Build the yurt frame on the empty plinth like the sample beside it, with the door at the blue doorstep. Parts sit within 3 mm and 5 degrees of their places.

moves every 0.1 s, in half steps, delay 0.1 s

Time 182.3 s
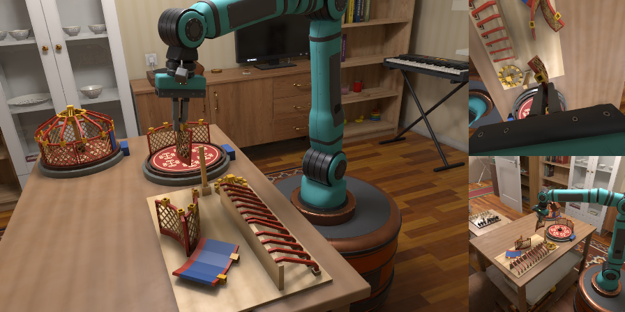C524 R457572458488599495408487463007

R400504633507500490500
R402504631507500490500
R403502629507500490500
R407502624505500490500
R423502603505500492500
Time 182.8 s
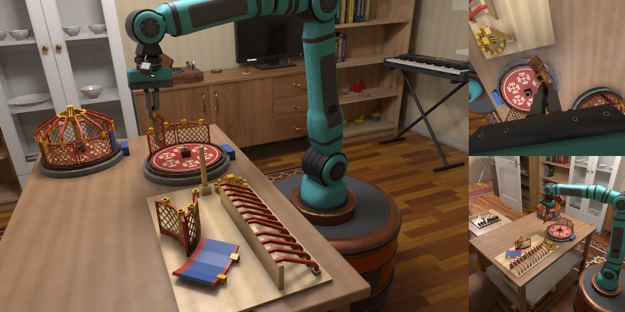C524 R436572487496600498407496463007

R442504576504500494500
R467508544
R484510521
R495508508
hold
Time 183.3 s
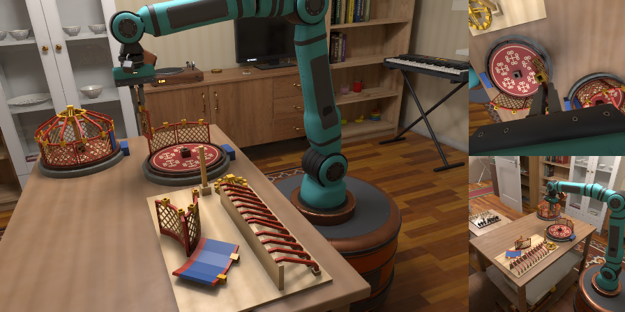C524 R426573499500600500407500462007

hold
hold
R498522502
R498542502500502498500
R498566502
R498574502
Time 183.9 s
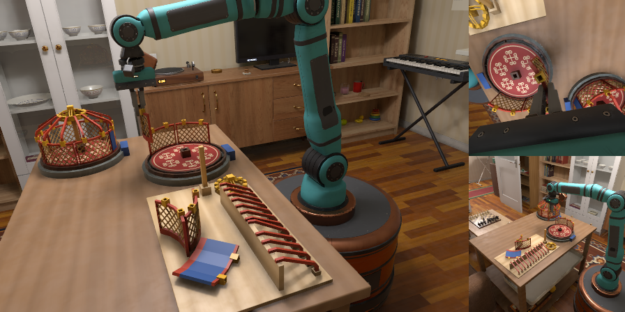C524 R426578499500600500407500463007

R500576504
R500568504
R500556504
R500544502
R500532502
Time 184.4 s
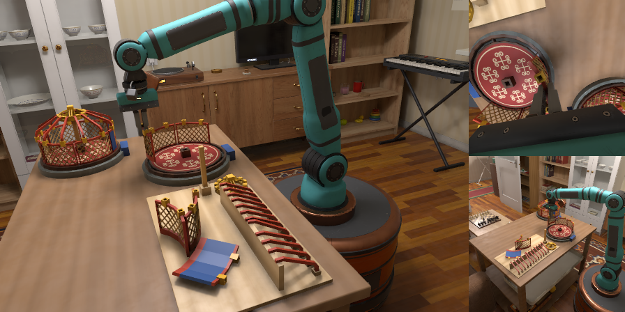C524 R426593499500600500407501463007

R500524502
R500520504
R498518504
R498518502
R498518502
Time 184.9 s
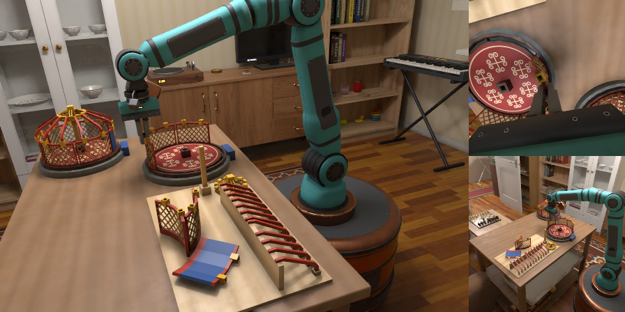C524 R426598499500600500407500463007

R500514502
hold
hold
hold
R500502502500500500519
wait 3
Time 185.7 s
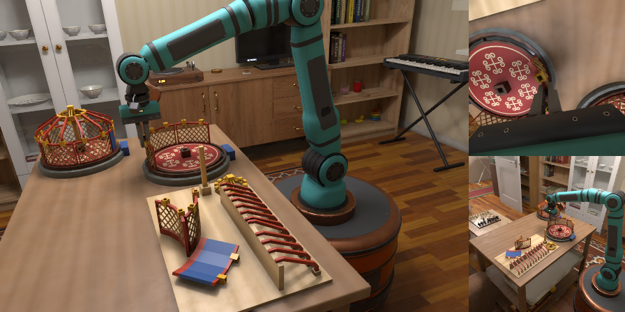C524 R426600499500600500407500463007

hold
hold
hold
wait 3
R498484504
R498466504
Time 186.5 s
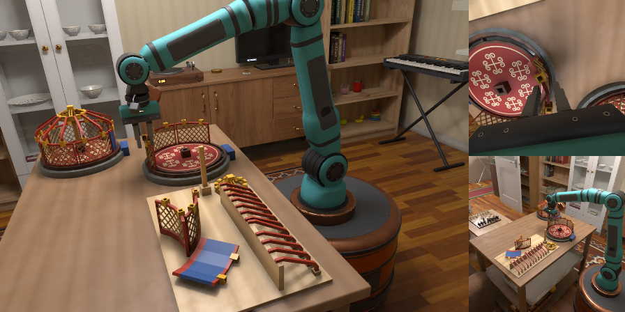C524 R426600499500600501407500463026

R500444502500498500500
R502434496500494500500
R511448481500480500500
R521472461498462500500
R537494434498438500500
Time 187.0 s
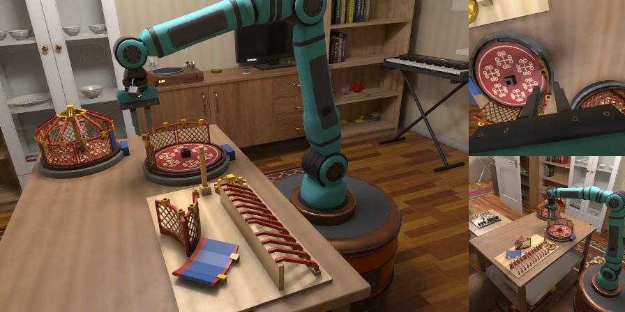C524 R428588496500600501412500453026

R548502413500420500500
R555502400500408500500
R557502396500404500500
R557502396498402498500
R559502396498402498500
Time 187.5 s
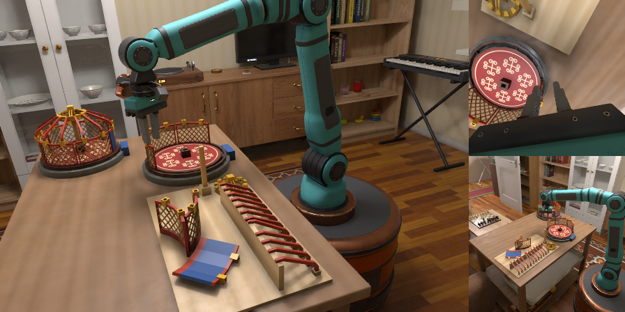C524 R440588474500600501462501407026

R560502394498402498500
R560500394498402500500
R558500394498402500500
R558500394498404500500
R558500394498404498500
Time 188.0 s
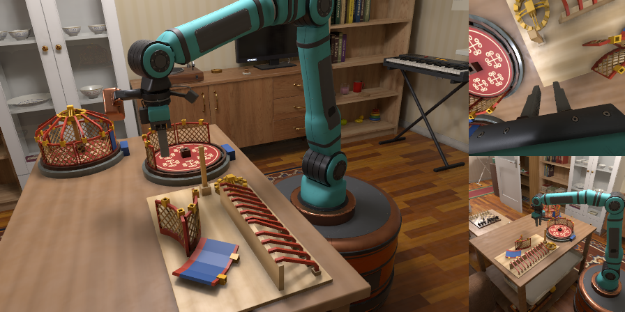C524 R453588449500600501538501407026

R560500394498402498500
R557500396498402498500
R557500396496402498500
R557500398496406498500
R553504401498410498500
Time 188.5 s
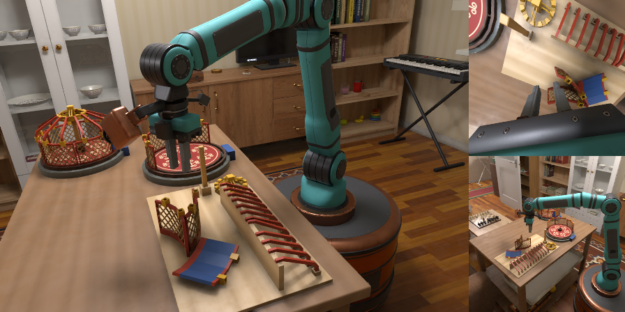C524 R467588425500600501592500460026

R544514421498428500500
R530528442498448500500
R516538471498470500500
R507542488
R502530500
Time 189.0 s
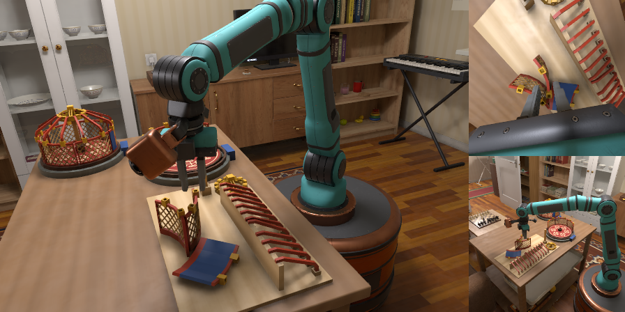C524 R474594413499600501600501498026

hold
hold
hold
R498506502
R498512502
R498522502
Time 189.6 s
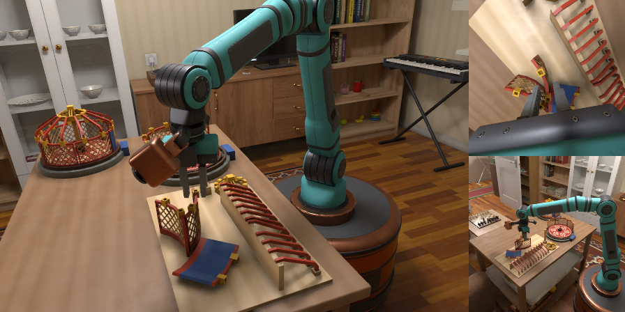C524 R474596413500600500600500498026

R498528502
R498532504
R500530504
R500526502
R500520502
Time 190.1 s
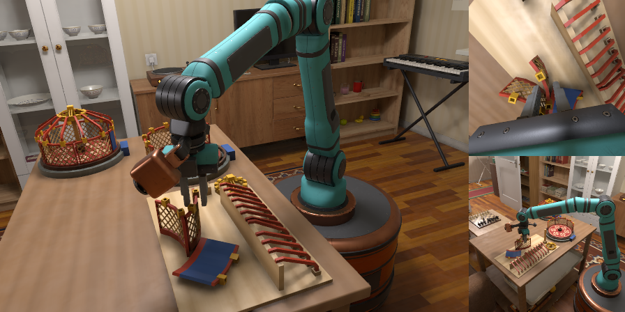C524 R473603413500600500600500498026

hold
hold
hold
R500500502500500498474
hold
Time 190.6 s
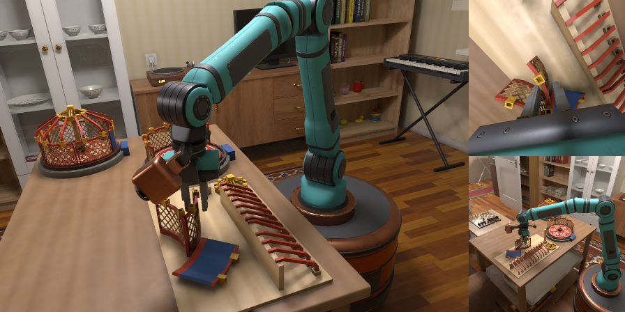C524 R474605413500600500600500498016

hold
hold
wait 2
R500490504
R502474506
R502434506
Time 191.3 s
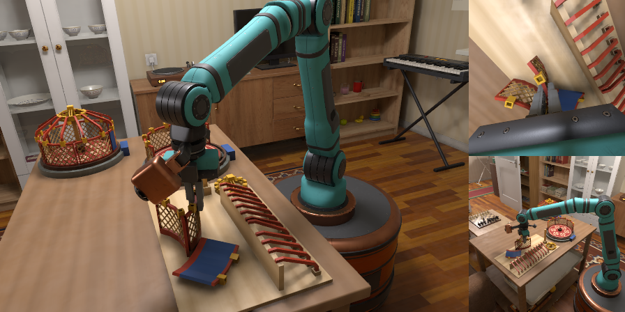C524 R474603413500600501600500498007

R502396506
R500364504
R500352506500502500500
R495360516500510500500
R488380533500522500500
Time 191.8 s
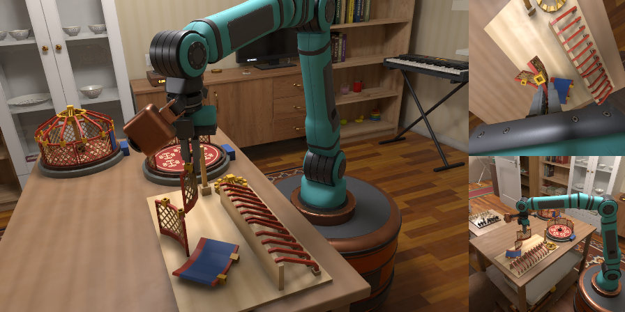C524 R474575414500600500600500496007

R475422566500544500500
R465460598500568500500
R457486623500584500500
R452496635500592500500
R450500639500596500500
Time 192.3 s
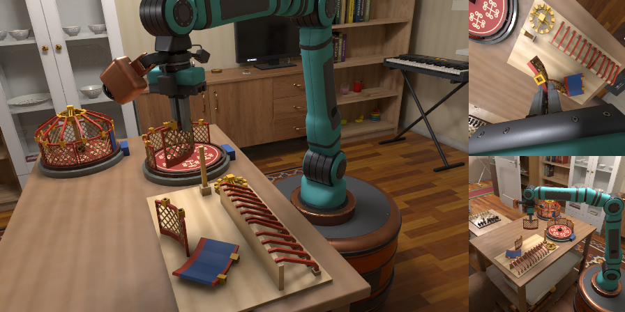C524 R466564435501600499585499447007

R450502639502598500500
R450502639502598500500
R450502639502596500500
R450502637502594502500
R453506629502590500500
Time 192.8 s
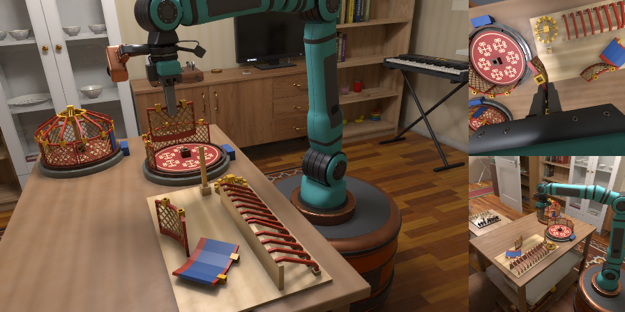C524 R455564465501600499524499403007

R460528605502574500500
R471550576502552500500
R483558543502528500500
R491552519502512500500
R498534506
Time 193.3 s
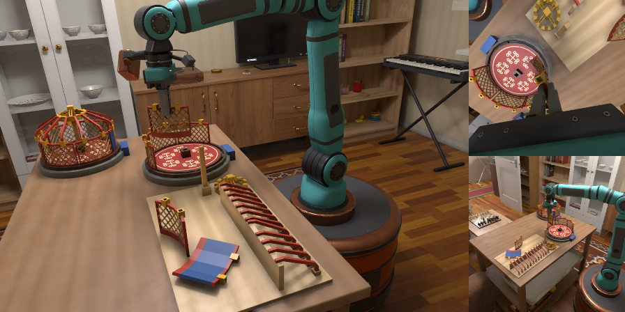C524 R450573481500600500486500401007

hold
hold
hold
R498520502
R498542502
R498564502
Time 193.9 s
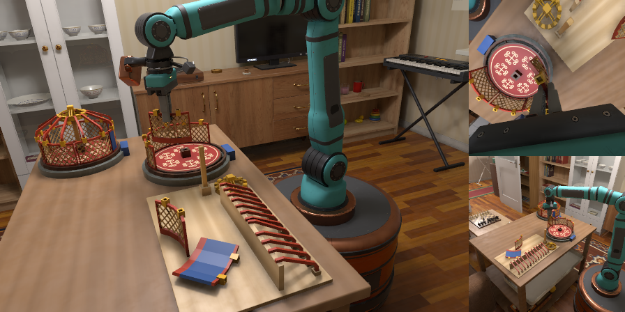C524 R449576481500600500486500401007

R498574502498500500500
R500576504
R500570504
R500556504
R498542502
